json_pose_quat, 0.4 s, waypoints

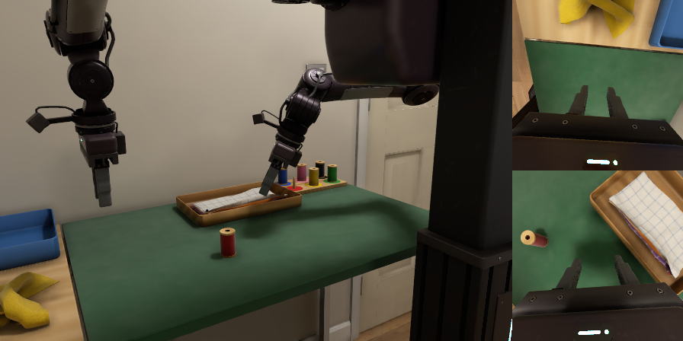R 371 126 890, 23 37 -90, 85 -52 0, 56. L 272 507 953, 10 0 -100, 99 6 10, 32. Base. Camera -472 554 1164, 88 -42 -24, -44 -90 -2
{"right": {"position": [0.371, 0.126, 0.890], "rotation": [0.111, -0.851, -0.475, -0.195], "gripper": 0.056}, "left": {"position": [0.272, 0.507, 0.953], "rotation": [0.035, 0.685, 0.727, 0.036], "gripper": 0.032}, "base": [0.000, 0.000, 0.000]}

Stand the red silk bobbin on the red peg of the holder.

{"right": {"position": [0.283, 0.261, 0.875], "rotation": [0.147, -0.751, -0.620, -0.173]}}
